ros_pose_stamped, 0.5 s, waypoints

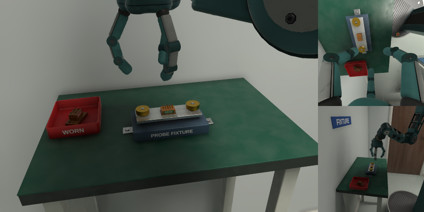R 304 311 166, 0 0 -100, -100 9 0, 70, tips 0 -43 153, 38 22 152, -38 22 153. Base. Camera -102 129 326, 81 34 -48, 37 -93 -4
pose: {position: {x: 0.3040, y: 0.3107, z: 0.1656}, orientation: {x: 0.673, y: -0.739, z: -0.001, w: 0.000}}
gripper: {position: 0.0703}
thumb: {thumb_x: 0.0000, thumb_y: -0.0432, thumb_z: 0.1528}
index: {index_x: 0.0377, index_y: 0.0218, index_z: 0.1525}
middle: {middle_x: -0.0378, middle_y: 0.0218, middle_z: 0.1526}
base: {forward: 0.0000, left: 0.0000, turn_left: 0.000}

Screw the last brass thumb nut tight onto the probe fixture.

finished: true
